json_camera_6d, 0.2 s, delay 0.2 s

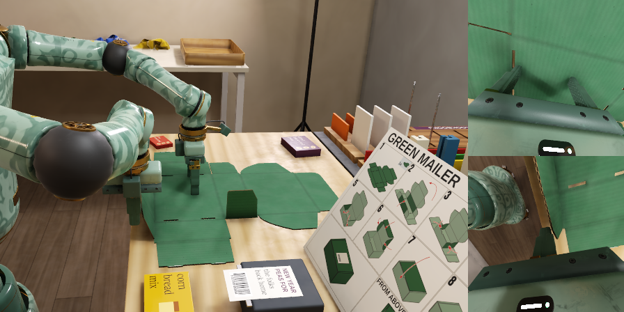R -203 126 939, -6 88 46, 99 -3 17, 0. L -106 65 1194, -3 92 39, 16 39 -91, 94. Base. Camera 542, 4 -92 -39
{"right": {"position": [-0.203, 0.126, 0.939], "rotation": [-0.161, -0.467, 0.869, 0.985, -0.026, 0.169], "gripper": 0.000}, "left": {"position": [-0.106, 0.065, 1.194], "rotation": [0.986, -0.033, 0.165, 0.165, 0.390, -0.906], "gripper": 0.094}, "base": [0.000, 0.000, 0.000]}

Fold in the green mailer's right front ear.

{"right": {"position": [-0.160, 0.099, 0.980], "rotation": [-0.161, -0.467, 0.869, 0.985, -0.026, 0.168], "gripper": 0.000}, "left": {"position": [-0.109, 0.079, 1.200], "rotation": [0.987, -0.024, 0.162, 0.158, 0.400, -0.903], "gripper": 0.095}, "base": [0.000, 0.000, 0.000]}
